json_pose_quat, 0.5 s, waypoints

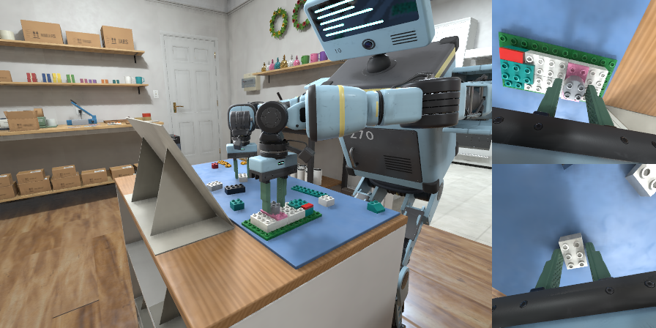R 466 -323 30, -1 0 -100, 85 -53 -1, 36. L 622 10 62, 0 0 -100, 100 -3 0, 37. Base. Camera 1013 414 304, -59 -77 -24, -79 61 -2
{"right": {"position": [0.466, -0.323, 0.030], "rotation": [0.005, -0.874, -0.486, 0.004], "gripper": 0.036}, "left": {"position": [0.622, 0.010, 0.062], "rotation": [0.002, -0.716, -0.698, 0.001], "gripper": 0.037}, "base": [0.000, 0.000, 0.000]}

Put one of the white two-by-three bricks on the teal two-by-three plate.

{"right": {"position": [0.466, -0.323, 0.031], "gripper": 0.000}, "left": {"position": [0.620, 0.013, 0.076]}}
